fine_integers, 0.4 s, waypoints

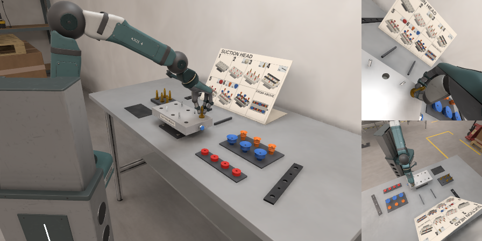R 313 -424 106, 0 0 -100, 49 -87 0, 3, tips 15 38 124, 24 56 125, 6 55 125. Base. Camera -639 -385 511, 90 4 -43, 4 -100 -1
31283,-42397,10574,-30405,-7892,10,258,1519,3793,12394,2385,5570,12470,565,5534,12471,0,0,0

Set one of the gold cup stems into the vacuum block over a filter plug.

31261,-42371,10576,-30385,-7916,27,539,1517,3554,12406,2406,5790,12480,565,5738,12473,23,-3,0
